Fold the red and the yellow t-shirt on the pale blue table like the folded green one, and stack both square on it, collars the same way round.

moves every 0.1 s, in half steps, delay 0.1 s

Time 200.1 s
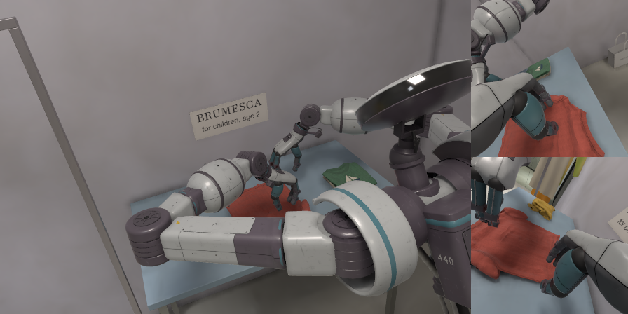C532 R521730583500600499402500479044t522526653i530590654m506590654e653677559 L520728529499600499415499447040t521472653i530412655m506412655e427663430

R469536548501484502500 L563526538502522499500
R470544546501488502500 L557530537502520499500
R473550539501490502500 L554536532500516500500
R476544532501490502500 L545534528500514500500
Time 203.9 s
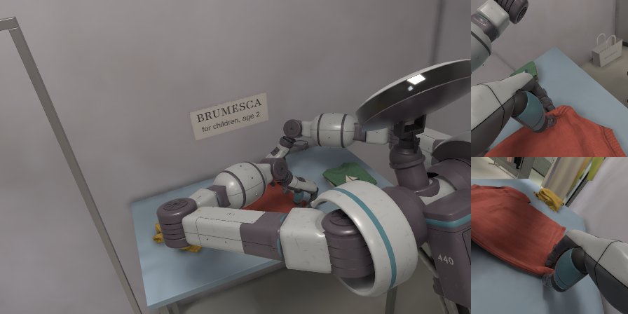C532 R509752594499600499406498465013t521540653i530574654m506574654e633689557 L536748540500600500406500465003t522456653i530432655m506433655e437675451

R494500499t500504500i500495500m500496500 Lt500495500i500506500m500506500
Rt500504500i500495500m500496500 L497500499t500493499i500506498m500504499
R497502499t500505500i500495500m500496500 Lt500495499i500505499m500502499
Rt500505500i500495500m500496500 Lt501482495i499512496m501506497
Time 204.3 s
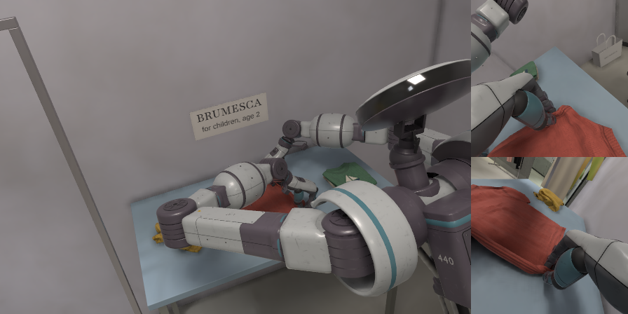C532 R508752594499600499406498465004t521545653i530569655m506569654e632689557 L536748540500600500406500465000t521457655i530436655m506438655e437675451

Rt500505500i500494500m500496500 Lt503470489i499519492m501510495
R500502500t500506499i500494499m500495500 Lt504462483i498525488m501513493
Rt500507499i500494498m500495500 Lt504463484
Rt500503499i500496499m500495500
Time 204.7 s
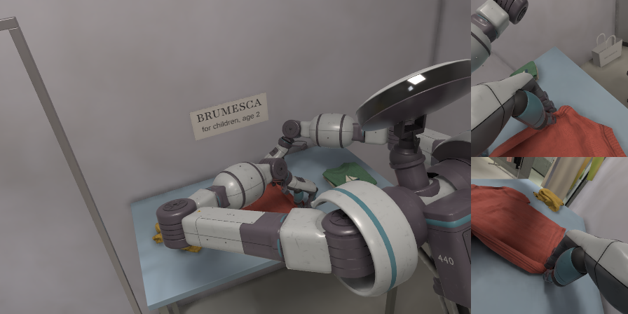C532 R507752594499600499406498465000t521546654i530566656m506565655e632689557 L536748540500600500406500465000t522455654i532436655m505441654e437675451

Rt501515495i499488496m500497498 Lm502509495
Rt503528490i499479492m501493496
Rt504538484i498474488m501490494 Lm503509495
Rm501491495
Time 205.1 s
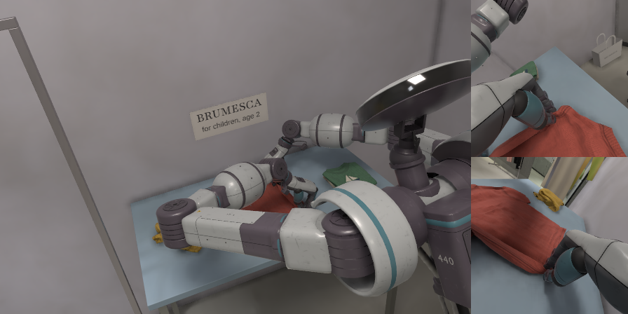C532 R507752594499600499406498465000t521547654i535561655m506562654e632689557 L536748540500600500406500465000t522454654i531435655m504441654e437675451

Ri493479490
Ri495477489
R500500500 L500498500
R500498500 L504494502
